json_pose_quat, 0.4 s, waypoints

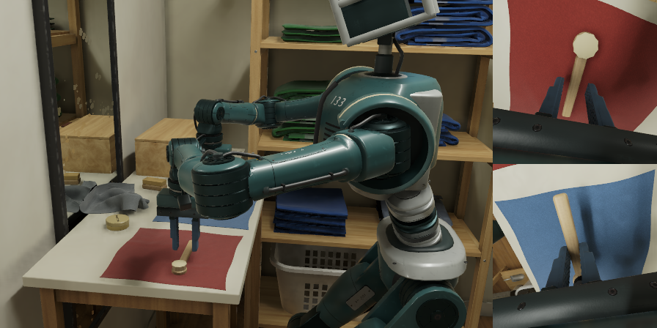R 428 -135 72, 0 -1 -100, 100 1 0, 15. L 432 128 39, 0 0 -100, 100 1 0, 32. Base. Camera 191 1116 542, 11 -95 -30, -99 -12 2
{"right": {"position": [0.428, -0.135, 0.072], "rotation": [0.002, 0.703, 0.711, -0.003], "gripper": 0.015}, "left": {"position": [0.432, 0.128, 0.039], "rotation": [0.002, 0.704, 0.710, -0.001], "gripper": 0.032}, "base": [0.000, 0.000, 0.000]}

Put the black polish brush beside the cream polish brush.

{"right": {"position": [0.440, -0.023, 0.071], "rotation": [0.006, 0.703, 0.711, -0.001], "gripper": 0.010}, "left": {"position": [0.405, 0.216, 0.078], "rotation": [0.000, 0.705, 0.709, -0.002], "gripper": 0.035}}
